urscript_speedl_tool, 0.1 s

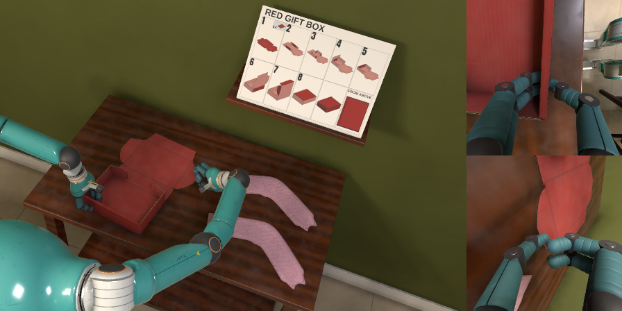R 58 1417 1130, -53 68 50, -48 -73 49, 0, tips 0 0 145, 12 11 108, -12 12 108. L -294 1425 991, 23 97 -2, -44 8 -89, 3, tips 0 12 143, 12 -8 146, -12 -7 146. Base. Camera 1455, 10 74 66, 99 -13 0

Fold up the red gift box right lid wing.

speedl(in_tool([0.000, 0.000, 0.000, 0.00, 0.00, 0.00]), a=5) # right
rq_move(255) # right
set_thumb([0.000, 0.000, 0.000]) # right
set_index([0.000, 0.000, 0.000]) # right
set_middle([0.000, 0.000, 0.000]) # right
speedl(in_tool([0.000, 0.000, 0.000, 0.12, 0.00, 0.03]), a=5) # left
rq_move(255) # left
set_thumb([0.000, 0.000, 0.000]) # left
set_index([0.000, 0.000, 0.000]) # left
set_middle([0.000, 0.000, 0.000]) # left
set_base([0.000, 0.000, 0.00])
